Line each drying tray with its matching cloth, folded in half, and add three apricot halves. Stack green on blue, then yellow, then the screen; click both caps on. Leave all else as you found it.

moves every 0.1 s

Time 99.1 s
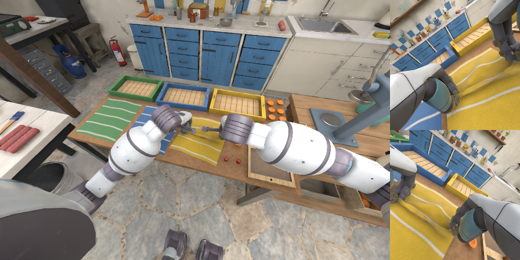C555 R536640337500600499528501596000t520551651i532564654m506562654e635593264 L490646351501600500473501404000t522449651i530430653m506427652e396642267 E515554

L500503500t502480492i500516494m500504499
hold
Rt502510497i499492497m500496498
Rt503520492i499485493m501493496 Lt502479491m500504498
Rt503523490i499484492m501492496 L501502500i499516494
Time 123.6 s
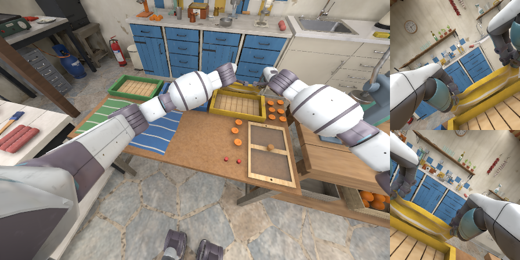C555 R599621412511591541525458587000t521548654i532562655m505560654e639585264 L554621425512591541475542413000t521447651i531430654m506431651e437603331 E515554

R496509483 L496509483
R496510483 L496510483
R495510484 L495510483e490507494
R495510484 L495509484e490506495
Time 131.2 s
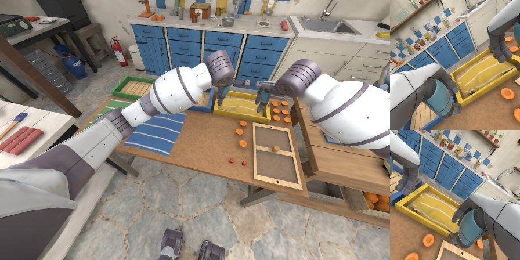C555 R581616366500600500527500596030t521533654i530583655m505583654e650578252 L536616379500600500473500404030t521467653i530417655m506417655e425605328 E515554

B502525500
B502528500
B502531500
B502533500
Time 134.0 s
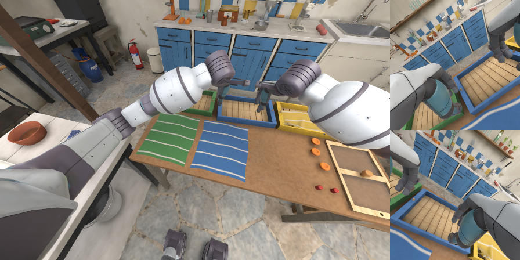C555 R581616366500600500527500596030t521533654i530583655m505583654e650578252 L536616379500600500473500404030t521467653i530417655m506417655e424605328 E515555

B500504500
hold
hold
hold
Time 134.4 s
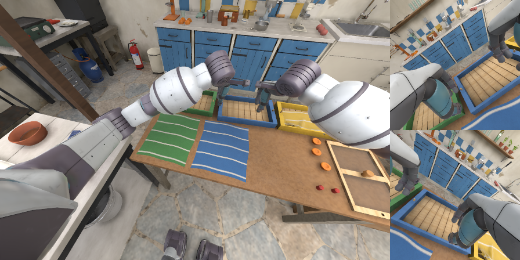C555 R581616366500600500527500596030t521533654i530583655m505583654e649578252 L536616379500600500473500404030t521467653i530417655m506417655e424605328 E515554

hold
hold
hold
Le493487507
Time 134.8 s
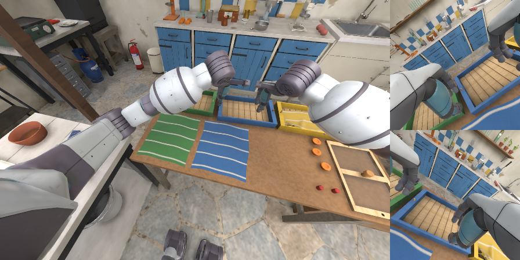C555 R581616366500600500527500596030t521533654i530583655m505583654e649578252 L536616379500600500473500404030t521467653i530417655m506417655e424605328 E515554

Le487475513
Le484467516
Le485467514
Le487467513
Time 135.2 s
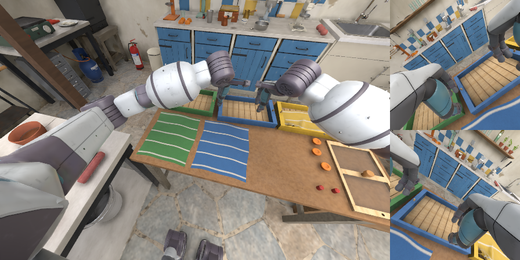C555 R581616366500600500527500596030t521533654i530583655m505583654e649578252 L536616379500600500473500404030t521467653i530417655m506417655e418594333 E515554

Le488467512
Le490467512
Le491466511
Le493471509
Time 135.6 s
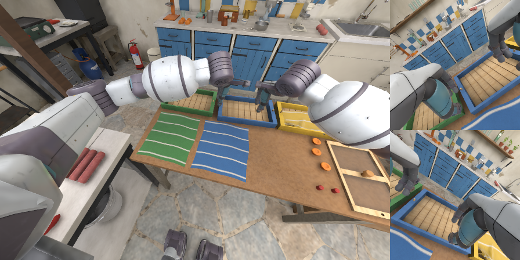C555 R581616366500600500527500596030t521533654i530583655m505583654e649578252 L536616379500600500473500404030t521467653i530417655m506417655e414580338 E515554

hold
hold
L500500500
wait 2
R499500499t500497500i500503500m500503501 L500500499t500503500i500497500m500497500
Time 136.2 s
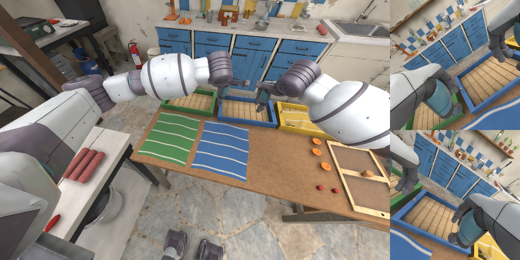C555 R581616366500600500527500596030t521533654i530583655m505583654e649578252 L535616379500600500473500404030t521467653i530417655m506417655e413576339 E515554

R498501496t500493500i500507500m500506501 L498501496t500506500i500494500m500493500
R496503489t500490500i500509500m500509500 L496503490t500509500i500491500m500491500
R493506483t500489500i500510500m500510500 L492505483t500510500i500490500m500490500
R490508476t500489500i500510500m500511500 L489507476t500511500i500489500m500489500e487503495
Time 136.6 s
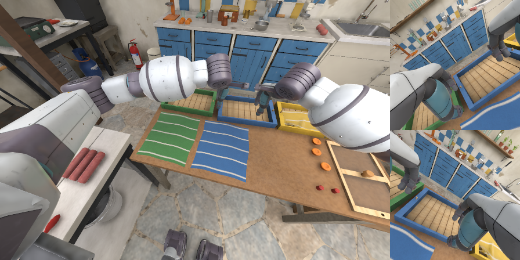C555 R580617362500600500527500596049t521523654i530593655m505593655e649579250 L534617375501600500473500404048t521476653i530407655m506407655e411578338 E515555

R487509471t500491500i500509500m500509500 L487509471t500510500i500490500m500490500e485503494
R487510467 L487510468e485505493
R486510467 L487510467e486507492
R486511467 L486510468e486507492
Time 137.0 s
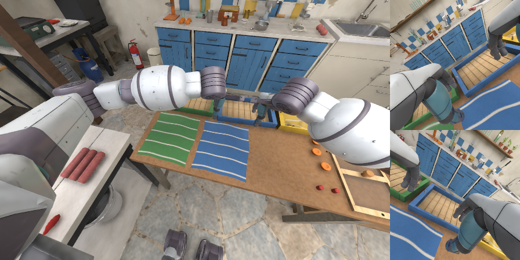C555 R575621350500600501527499596066t521515654i530601655m505602655e651581244 L529620363501600500473501404067t521486653i530398655m506398655e405579336 E515554

R486510468 L486511468e487507492
R487510468499501500500 L486511469
R486510468 L486510468
R486511468e502504489 L486510468
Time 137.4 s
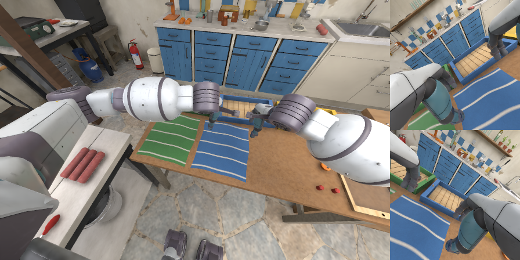C555 R569624337500600501528499596067t521514654i530602655m505602655e652584239 L523624351501600500473501404068t521486653i530398655m506398655e400583332 E515554

R487511468e502503489 L487511469
R488511471e501504490 L488511472
R489513474 L489513475499501501500
R492515483 L492514483
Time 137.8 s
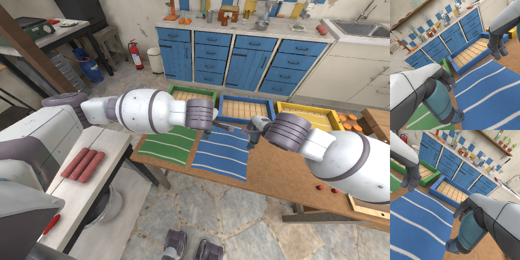C555 R564629325500600501528499596067t521514654i530602655m505602655e653586235 L518629339500600500472500404068t521486653i530398655m506398655e395586328 E515554

R496517490 L496517490
R498519496 L499519496e498506496
R500519499 L500520498
R500520500 L500519500
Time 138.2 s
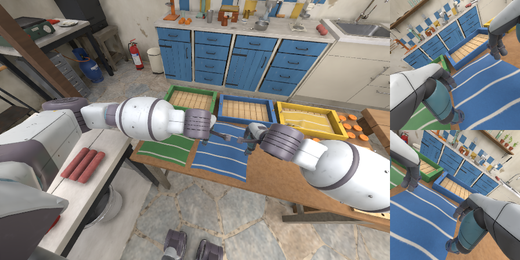C555 R563636323500600500528500596067t521514654i530602655m505602655e652589232 L517636336500600500472500404068t521486653i530398655m506398655e394589326 E515554

R500519500 L500519500
R500516499 L500516500
R500513500e500502499 L500514499
R500508500 L500508500
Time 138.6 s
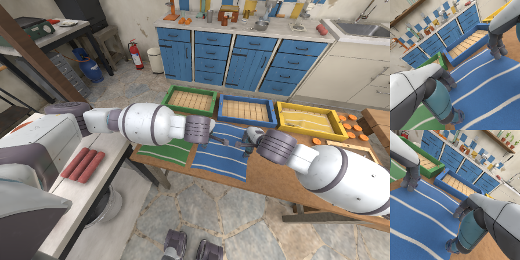C555 R563643323500600500528500596067t521514654i530602655m505602655e652591231 L517643336500600500472500404068t521486653i530398655m506398655e394592324 E515554

R500505500 L500504500
hold
hold
L500500500
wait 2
R500502500 L500502500
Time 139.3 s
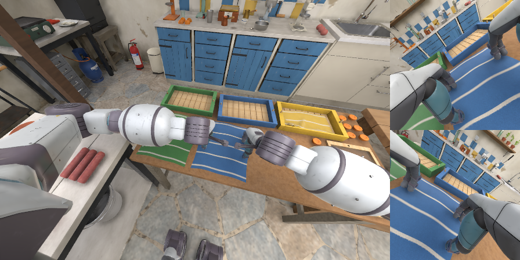C555 R563644322500600500528500596067t521514654i530602655m505602655e652591231 L517644336500600500472500404068t521486653i530398655m506398655e394592324 E515554

R500505501 L500505500
R500506501 L500507500501500500500
R500505500 L500505500
R499503500 L500504500
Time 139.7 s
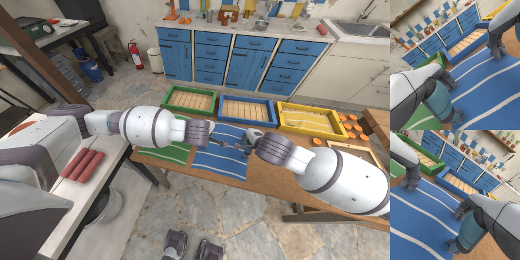C555 R563646323500600500528500596067t521514654i530602655m505602655e651592230 L517646336500600501472501404068t521486653i530398655m506398655e393593323 E515554

R499503500
R500503500
R500503500
R500504500m501501500 Li500500499
R500503500 L500503500
Rt500499499
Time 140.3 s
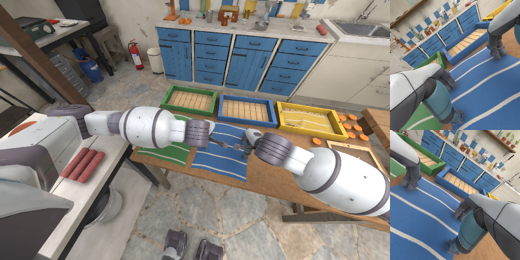C555 R563646323500600500528500596067t521514653i530602655m506602654e651592231 L517646337500600501472501404068t521486653i530398654m506398654e394593324 E515554

hold
Lt501500500
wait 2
Rt500504501i500497500m500497501 Lt501496500i500504500m500503500
Rt500506501i500495500m500496501 Lt500495500i500505500m500505500
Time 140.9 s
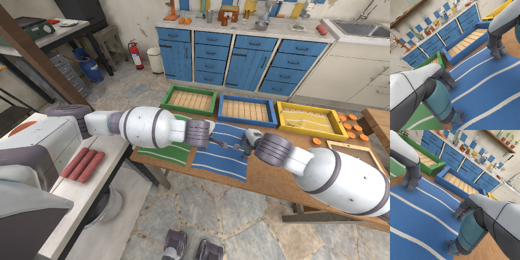C555 R563646323500600501528499596067t521514653i530601655m506602654e651592231 L517646337500600501472501404067t521486653i530399654m506398654e394593324 E515554

Rm500495500 Li500505500
Rt500505500i500495500m500495500 Lt500495500i500505500m500500501
Ri500495500m500499500 Li500505500m500499500
R500502499t500504500i500495500 Lt500496500
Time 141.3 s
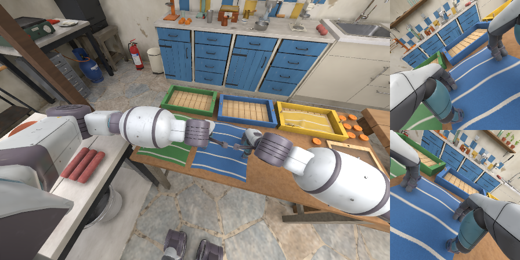C555 R563646323500600500528500596060t521516654i530594655m506600655e651592231 L517646337500600501472501404060t521482653i530405654m506399654e394593324 E515554

Rt500505500i500494500 Lt500496500i500504500
Rt500505500i500494500 L500502500t500496500i500504500
Rt500505500i500494500 Lt500495500
Rt500505500i500494500 Li500504500
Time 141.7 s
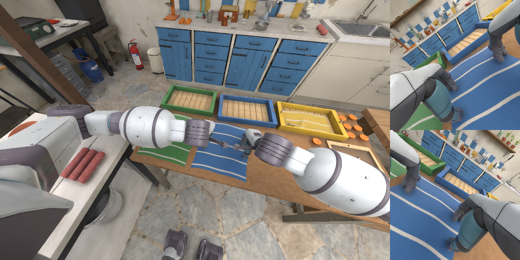C555 R563646323500600500528500596054t521519654i530587655m506601655e651592230 L517646336500600501472501404056t521480653i530410654m506398654e394593324 E515554

R500503501t500505500i500494500 Lt500495500
Rt500506500i500494500 L500503501i500503501
Ri500494500 Lt500495500i500503501
R500502500t500507500i500494500 Li500504500
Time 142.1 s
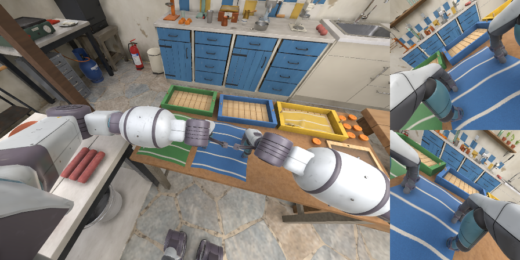C555 R563646323500600500528500596049t521521654i530580655m506601655e651592231 L517646337500600501472501404052t521478654i530414655m506398654e394593324 E515554

Rt500508499i500494500 Lt500495500i500506500
R500503500t500508499i500493499 Lt500494499i500507499
Rt500507499i500492499
Rt500505500 L499503499t500495500i500508499
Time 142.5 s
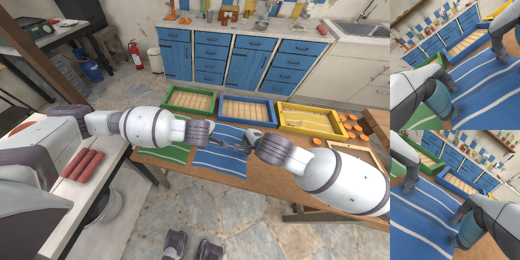C555 R563646323500600501528499596038t521529653i530575655m506599655e651592230 L517646337500600501472501404045t521473653i530416655m506398654e393593323 E515554

R500503499t500504500i500498499
Rt500504500 Lt500497500
Rt500505500 Lt500496500i500505500
R500502500t500505500 Li500505500
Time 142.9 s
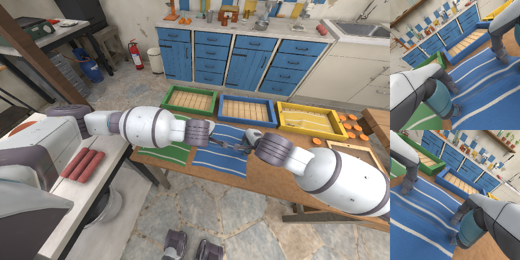C555 R563646323500600500528500596035t521532654i530574655m506600655e651592231 L517646337500600501472501404039t521470653i530423655m506398654e393593324 E515554

Rt500505500 Lt500496500i500506500
Rt500506500 Lt500496500i500501499
Rt501507498i499497499m500498499 Lt500496500
Rt502518495i499490497m500494499 L500503499t500496500
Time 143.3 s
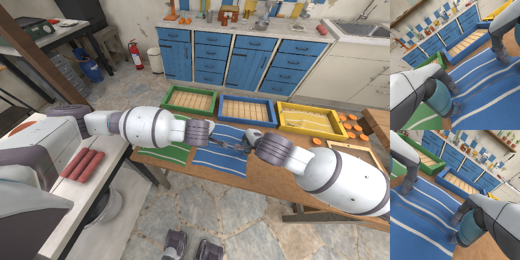C555 R562646323500600500528500596032t521534654i530573654m506599655e651592231 L517646337500600501472501404035t521466653i530424655m506398654e393593323 E515554

Rt503527491i499484494m500490498 Lt500496500
Rt502524491i500485494m500491498 Lt500495500i500499500
Rt502517494i500488496m500494499
Ri500487495m500497500 Lt500493499
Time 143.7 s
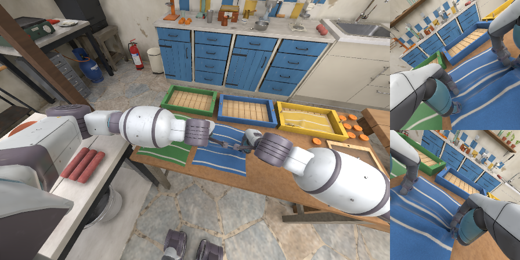C555 R563646323500600500528500596008t521550649i530567653m506589652e651592230 L517646336500600500472500404033t521465654i530423654m506398654e394593324 E515554

Rt503516495i499486495m500497500 Lt500493499
Rt503517494i499484494m500497500 Lt500493499
Ri499483494m500497500 Lt500493499
Rt503517493i499482493m500497499 Lt500492499
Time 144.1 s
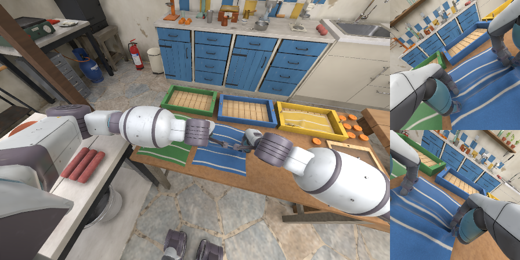C555 R562646323500600500528500596002t520553649i530566654m506585652e651592231 L517646336500600500472500404032t521463654i530423654m506398654e394593324 E515554

Rt504516494i499482493m500497500
L500502502t500492499
Rt504514495i498482493m500498500 Lt500491499
Rt505514495m500497499
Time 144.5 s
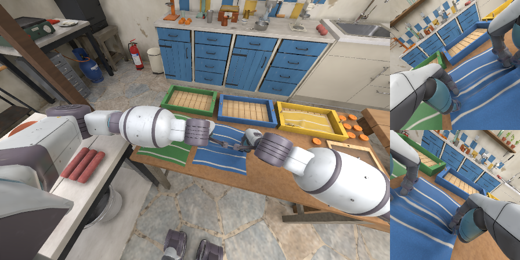C555 R562646323500600500528500596000t519557648i532562654m506584653e651592231 L517645336500600500472500404029t521460654i530423654m506398654e394593324 E515554

R501501500i497484493 Lt500492499
Rt506514494i498483492m500496499 L500501501t500493499
R501502500t506515494i498482492 Lt500492499
Ri496484493 L500502501t500493499
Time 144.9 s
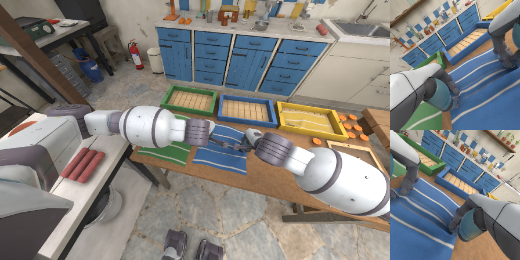C555 R563646323500600500528500596000t517560648i531560653m506581652e651592230 L517646336500600500472500404021t521453654i530423654m506398654e394593323 E515554

Ri497485493
Ri502482493m500498500 Lt500495499
Lt500494499
Rt507510496i497489495m500498500 Lt501491497i500504499m500503500
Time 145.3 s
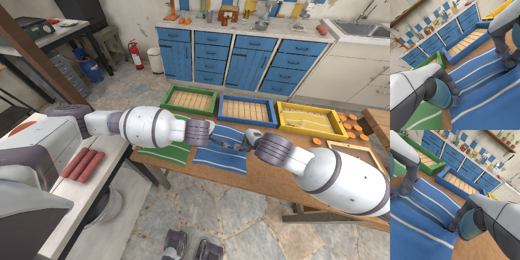C555 R562646323500600500528500596000t516563647i530556652m506579652e651592230 L517646336500600500472500404017t521448653i530423654m506398654e393593323 E515554

Rt508511496i499487494m500498500 Lt502483493i499511496m500506499
Lt503476489i499517494m500510498
Rt509512496m500498500 Lt503478490
Rt510513495i501486493 L500501500
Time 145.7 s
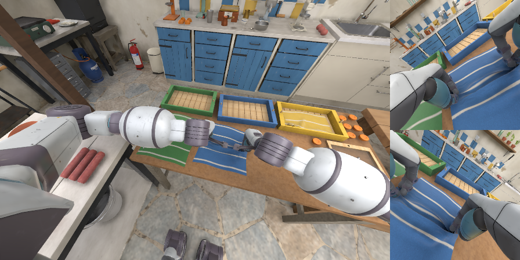C555 R562646323500600500528500596000t513562647i528556652m506578652e651592230 L517646336500600501472501404005t521441651i529425654m506407653e393593323 E515554

Lt503479490i500517494m500502500
Lt504479490
Rt510513495 Lm500501500
Rm500498499 Lt504479491
hold
Ri500487494 Li499518494m500501500
